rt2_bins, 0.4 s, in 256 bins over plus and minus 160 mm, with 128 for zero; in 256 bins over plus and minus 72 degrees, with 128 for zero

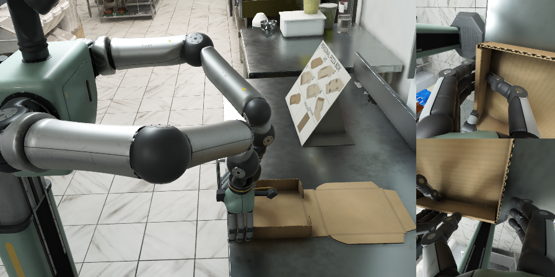R 514 -83 48, -9 23 -97, 13 -96 -24, 91, tips 0 -56 144, 23 52 147, 0 53 147, -23 53 146. L 510 47 24, -37 -3 -93, 93 2 -37, 6, tips 0 8 143, 23 -14 146, 0 -15 146, -23 -16 146. Base. Camera 508 -946 812, -5 86 -50, 100 2 -6

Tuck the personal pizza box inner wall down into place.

0 127 127 114 128 128 128 96 128 129 129 128 128 128 128 128 128 128 128 128 128 127 128 128 128 128 255 128 130 128 128 126 128 128 126 129 128 126 128 128 128 128
